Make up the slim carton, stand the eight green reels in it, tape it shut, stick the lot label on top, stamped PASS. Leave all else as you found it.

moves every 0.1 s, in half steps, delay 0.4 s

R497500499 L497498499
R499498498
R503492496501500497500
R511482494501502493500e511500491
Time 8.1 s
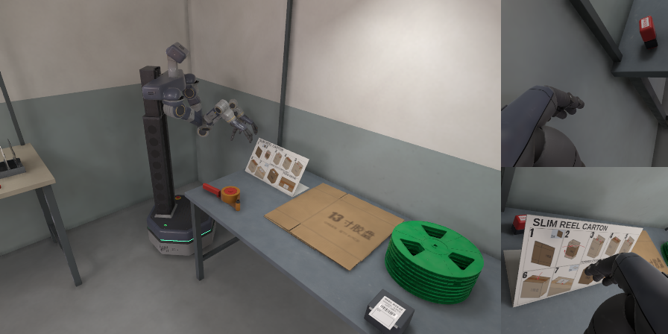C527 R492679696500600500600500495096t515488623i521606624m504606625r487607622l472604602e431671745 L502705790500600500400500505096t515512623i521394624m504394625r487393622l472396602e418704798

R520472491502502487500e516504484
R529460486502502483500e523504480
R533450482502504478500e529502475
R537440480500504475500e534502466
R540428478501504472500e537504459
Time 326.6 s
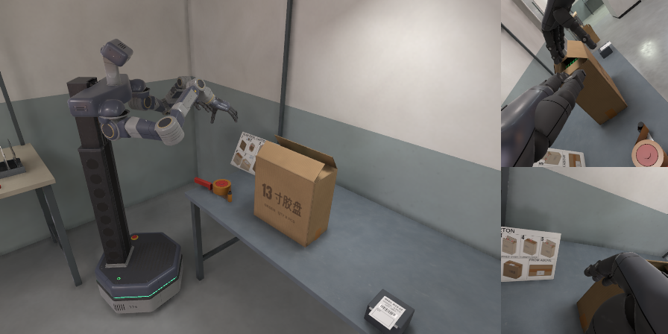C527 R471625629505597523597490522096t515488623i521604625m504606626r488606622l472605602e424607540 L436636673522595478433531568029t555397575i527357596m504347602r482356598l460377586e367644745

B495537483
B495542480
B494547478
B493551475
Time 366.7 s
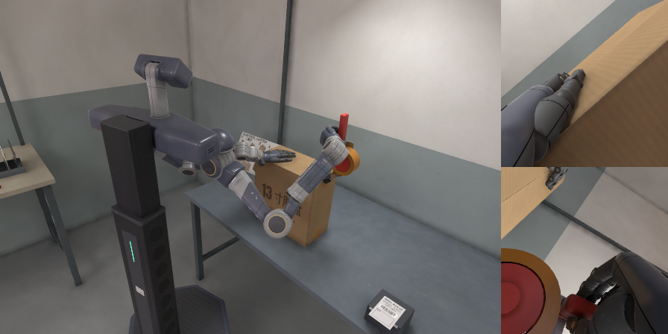C527 R592610538576516563436506576017t518528624i521559624m505560625r487561622l473560609e530653458 L541669578541589521422546457029t555396575i527357597m504346602r482355597l460377584e432667584

R461494537480500481500t506532488r501494498e516470500 Ll500500499
R465498535485500485500
R465500533489500488500t505531487 Ll501500500
R469502531490500490500l499497500 Lr501505505l500500501
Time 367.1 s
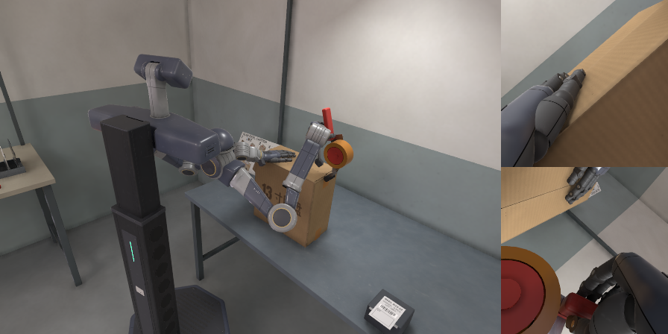C527 R583608547579513560440535572017t519528624i521560625m505561625r487561622l473560609e533646457 L541669579541589521422546457029t556396575i527357597m504346602r482355597l460377585e432667584

R469502531492500493500
R467502532495500496500l499496499
R465504535t505532487 Ll500500499
R465506535500500500500e511488512 Ll500502502
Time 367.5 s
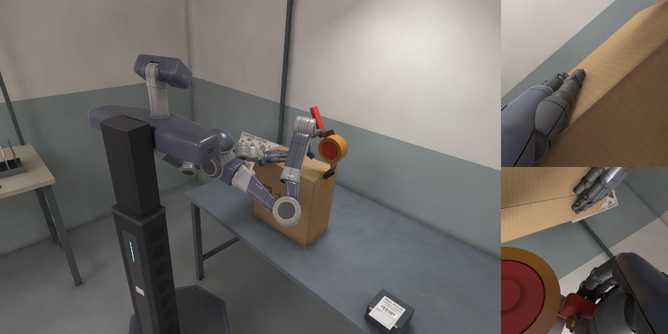C527 R577609553580511558444548568017t518528625i521560625m505561625r488561622l473560609e535642457 L541669578540589521422546457029t555396575i527357597m504347602r482355598l460377584e432667584

R466506534500500500500 Ll500501501
R466506534 Lt500501501l500501500
R466506534501500502500l500495499 Ll500500499
R468506533 L496522500m501506506
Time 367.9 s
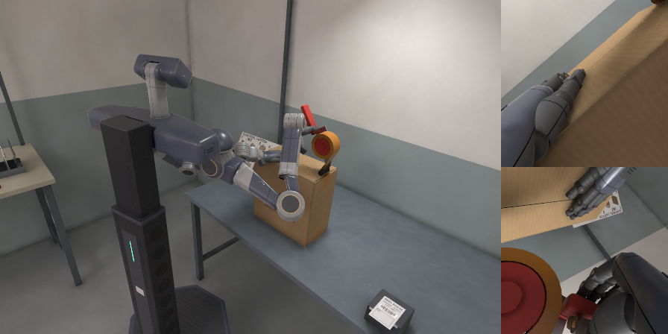C527 R569609562581510558446554565017t517528624i521560625m504561625r488562622l472561609e539638461 L541669579540589521422546457029t556396575i527357597m504347602r482355597l460377585e432667584

R471504530501500502500i499494498 L496514500l500501501
R478504521501500502500 L497496499t500500501l500500501e513482507
R488504511 L497474499498500508500m501506507
R493502504 L491462496500498500500t500499499i500504504
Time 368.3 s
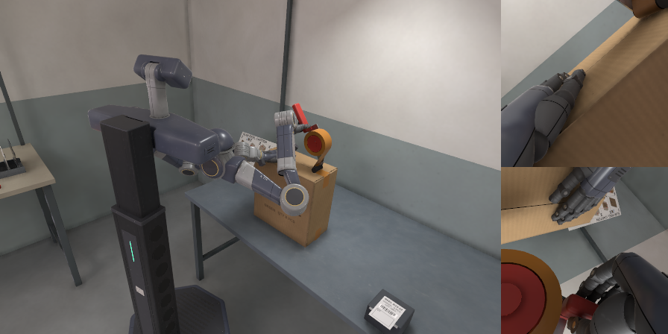C527 R562610569581509558447555565017t516528624i521560625m504561625r487562622l473562609e542634465 L541669579540589521422545457029t555396575i527357597m505347602r483355597l460377585e432667584

L483464489507498487500i500499500m500501502r499499499
Rt506532487 L472480483517500472500t501500499i500496496m499496496r499496496
L465496478523500462500t501500500i500496496m499495494
L460506474524498457500m499496495r500497497
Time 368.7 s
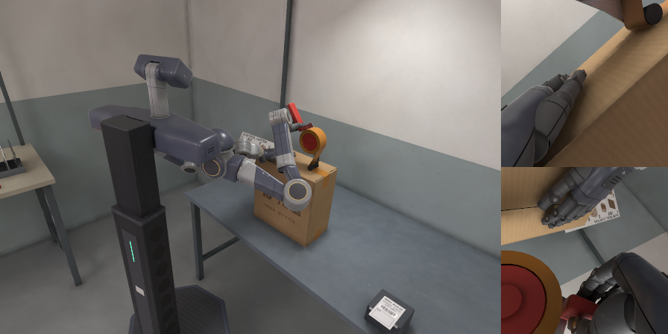C527 R559611572581510558447556564017t516528625i520560624m504561625r487562622l473562610e544633468 L541665579538590521421543456025t556397576i527361601m505351607r483359602l460377585e434664585

L461510471526498456500t499500500i500499498
Rl500493498 L463512470526498456500t501500500e434548475
L466514471524500457500t499500500e440536478
L472522479520500466500
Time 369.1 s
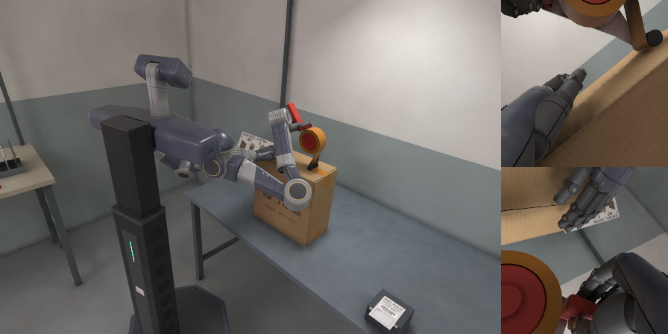C527 R559610572581509558447556564017t516528624i520560625m504561625r487562622l472562609e544633468 L534661575559573534437568464029t557397574i527357598m505348603r482356598l460377586e423674582

L482534487515500478500
L494540497508500486500
L502544504
Rt505531488i500495499 L507540508
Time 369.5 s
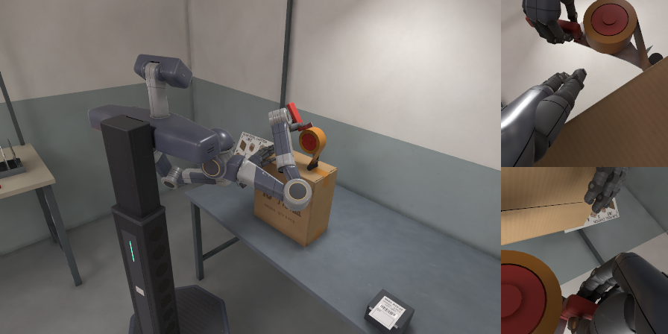C527 R559610572581509558447556564017t516528624i520560624m504561625r487562622l472562609e544633468 L528664569577545545461589477029t556396574i527357597m504347602r482355597l460377586e410683577

L509532509
L508522510
L506518506l500501502
L503514505l500504505
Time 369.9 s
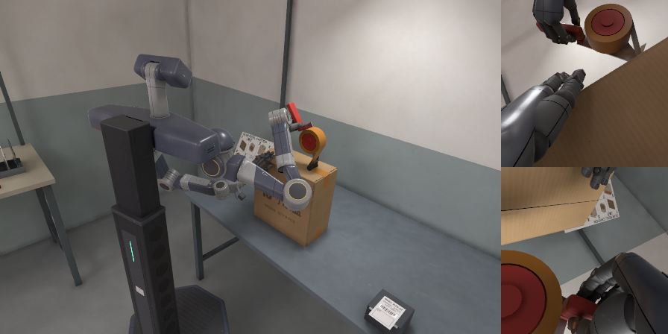C527 R559610572581509558447556564017t516528624i520560624m504561625r487562622l472562609e544633468 L528672569580539546467592480029t555396574i527357597m504347602r482355597l460377586e408684576

Ri500495498 L503510505
Ll500507509
R503502501 Ll500507508
Rl501494498 Lr500502502l500507508
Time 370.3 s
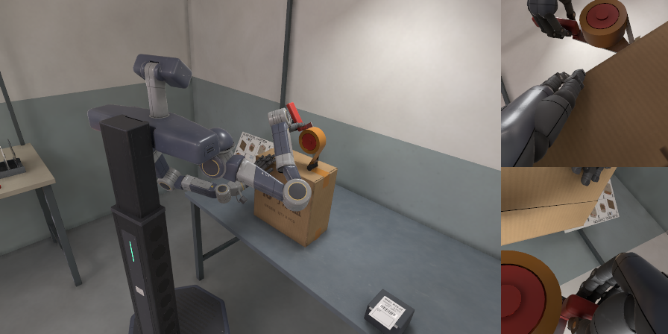C527 R558610572581509558447555564017t516528625i520560625m504561625r487562622l472562609e544633468 L529675570580537547467593482029t555396574i527357597m504347602r482354596l460372579e409684577

R497502504 Ll500507508
R491502509501502502500
R484504520500502500500l500495499 Ll500507509
R473504531499502498500 Ll500508509
R465504540499502498500m500493497 Lr501501501l500508510
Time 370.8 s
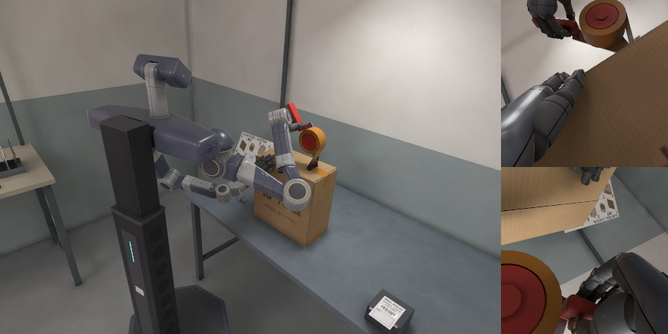C527 R559610572581509558447555564017t516528625i521559625m504561625r487562622l473562609e544633468 L529675571580537547467593482029t555396574i527357597m504347602r482355597l460373580e409684577

R459504545502502499500 Ll500509511
R454502548502502499500e516472555 Ll501509511
R450500550e515464560 Lr501501501l501511512
R448500551e512472567 Lr500499500l501512513
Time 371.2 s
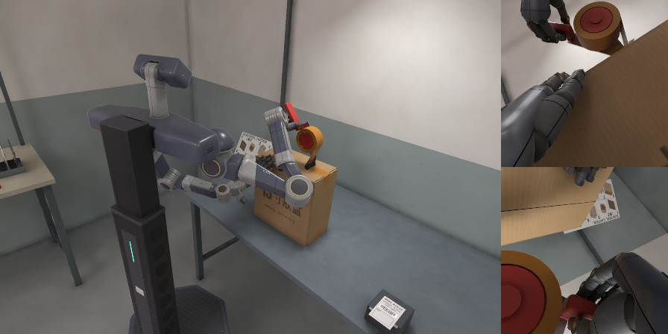C527 R555611576581509557449557564017t516528625i521560625m504561625r487562622l473562609e546630472 L529675570580537547467593482029t555396574i527357597m504347602r482355597l459373580e409684577

R448502551t504531488 Ll501513513
R450502550 Ll501513513
R450500550 Lr500502502l501513513
R450500550501500502500 Lr500503503l501513513
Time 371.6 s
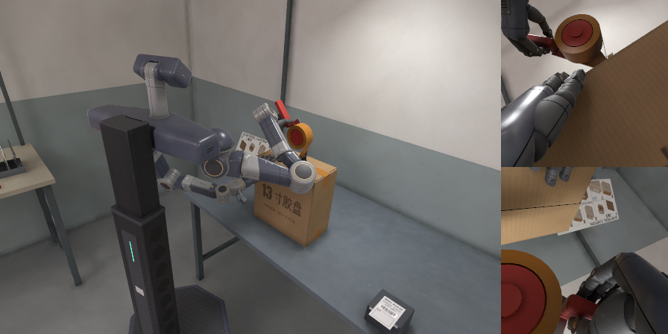C527 R546611586582508556451559564017t516528625i521560625m504561625r487562622l473562609e550623484 L529675570580537548467593482029t555396574i527357597m504347602r483356598l459374581e409684577

R451502552
R451502552 Lr499499498l502514513
R450500550503498501500
R451500548i500496499e479482562 Ll502514513
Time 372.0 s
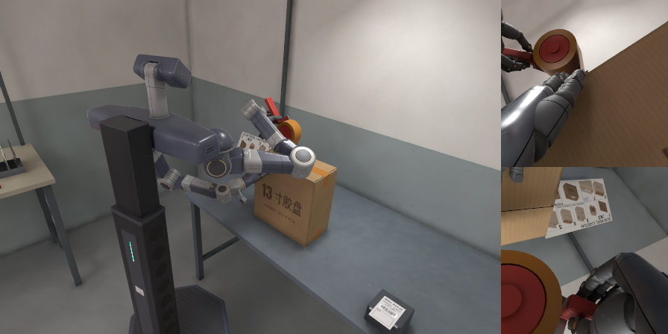C527 R534611597582508556451559564017t516528625i521560625m504561625r487562622l473562609e551618501 L529674570580537548468593483029t555396574i527357597m504347602r483355598l460376583e409684577

R456502545500500500500e475478559 Lr500499499
R460504540
R463504536500500500500i500495499 Ll501514513
R466510534495500496500
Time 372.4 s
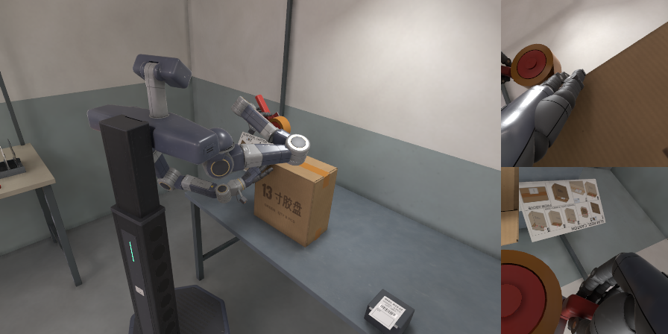C527 R522611610582508557451560563017t516528625i521560625m504561625r487562622l473562609e546611521 L529674571580536548468593483029t555396574i527357597m504347602r482356598l460377584e409683577

R466518534492498490500
R466528534485498485500
R468540533479500479500
R468548533475500475500
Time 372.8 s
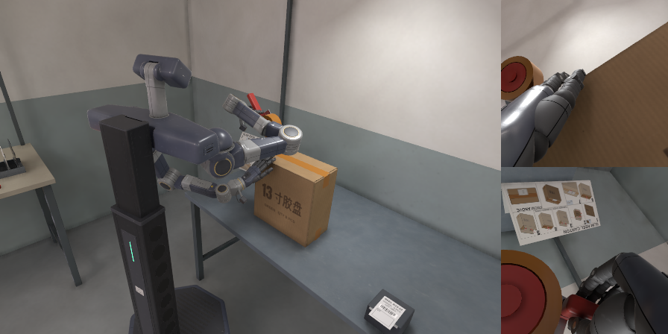C527 R514612619583507556452562562017t516528625i521560625m504561625r487562622l473562609e540608533 L529674571580536548468593483029t555396574i527357597m504347602r482355597l460377584e409684577

R470552533474500473500l501494498
R472556529475500475500
R477558524475500475500
R479560521472500474500l500495499e450508541 Ll501515513
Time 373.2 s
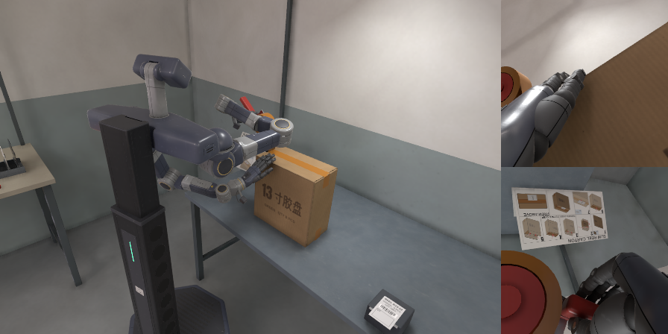C527 R506619627583503555463577552017t515528625i521559625m504561625r487562622l473562609e531605544 L529674571580536548468593483029t555396574i527357597m504347602r482355597l460377585e409684577

R483562519472500474500e451508536
R485564515475498475500
R490566510475500475500t504531488
R495566507473500476500
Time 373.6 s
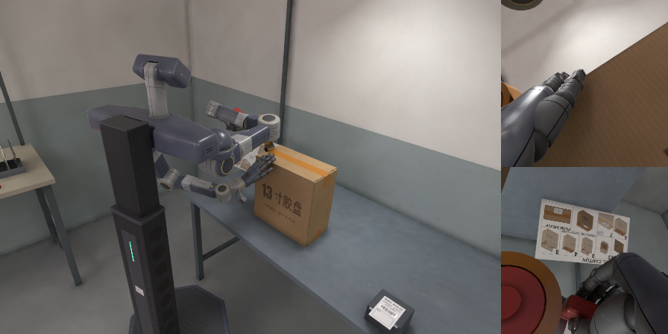C527 R500631633584497555482593533017t515528625i521559625m504561625r487562622l473562609e520606555 L529674571580536548468593483029t555396574i527357597m504347602r482355597l460377585e409684577

R497562506476500477500
R499548503481500483500
R500532500487498489500
R502516499495500496500 Ll500514512
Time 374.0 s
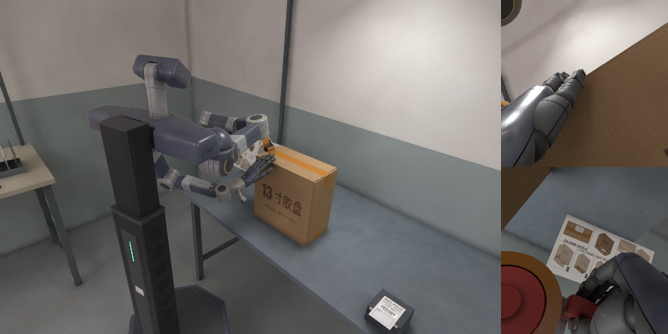C527 R497644636583493556500599514017t515528625i521560625m504561625r487562622l473562609e511609561 L529674571580536548468593483029t555396574i527357597m504347602r482355597l460378585e409684577

R502506499
R502500499 Ll500513512
hold
hold
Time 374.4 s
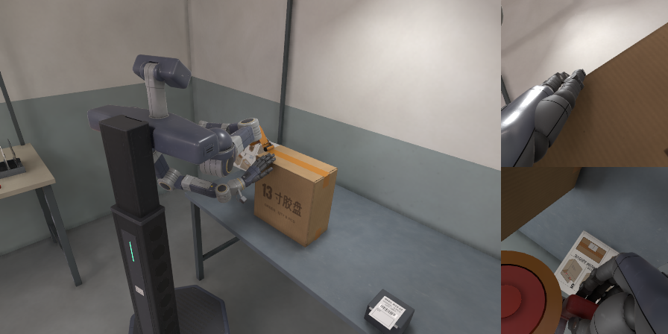C527 R496655637581489558516599496017t515528625i521560625m504561625r487562622l473562609e504615565 L529674571580536548468593483029t555396574i527357597m504347602r482355597l460378585e409684577

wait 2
R506502499
R509504500
hold
Ll500514513
hold
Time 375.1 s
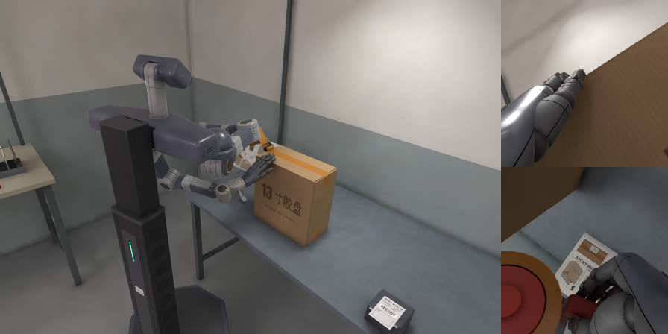C527 R496655637581489557516599496017t515528625i521560625m504561625r487562622l473563609e504615565 L529674571580537548467593483029t555396574i527357597m504347602r482355597l460377585e409684577

hold
R504510498499498498500
R504522495493498495500 Ll500513512
R508540493486500487500e482512508
R511554491479500479500e472526511
